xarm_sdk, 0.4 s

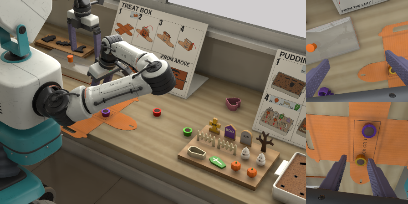R 339 -81 68, 2 37 -93, -100 3 -1, 48. L 433 81 145, 0 0 -100, 0 -100 0, 128. Base. Camera -741 -1285 1111, 63 54 -56, 65 -76 0
right.set_servo_cartesian([338.8, -80.8, 67.9, -179.6, 21.8, -91.8])
right.set_gripper_position(316)
left.set_servo_cartesian([433.4, 80.9, 144.8, 179.9, 0.0, 0.1])
left.set_gripper_position(850)
base.move(0.0, 0.0, 0.0)

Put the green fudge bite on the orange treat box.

right.set_servo_cartesian([365.5, -183.2, 70.1, -179.6, 15.1, -90.5])
left.set_servo_cartesian([433.4, 80.6, 144.9, 180.0, 0.0, 0.1])
